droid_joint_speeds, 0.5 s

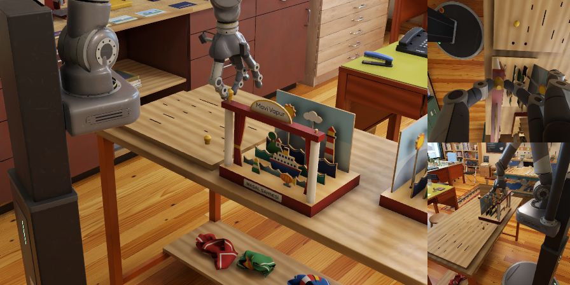R joints -24 10 -31 131 -1 43 -42, 455 -32 281, 6 1 -100, 96 28 6, 17, tips 0 -21 175, 30 107 171, 0 19 177, -30 95 176. Torso joints 874. Base. Camera -412 -1423 917, 45 77 -44, 86 -50 0

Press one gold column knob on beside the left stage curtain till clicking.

[0.05, 0.10, 0.04, 0.02, 0.13, -0.11, -0.06, 0.99, 0.000, 0.000, 0.000, 0.000, 0.000, 0.000, 0.000, 0.000, 0.000, 0.000, 0.000, 0.000, -0.001, 0.000, 0.000, 0.000]
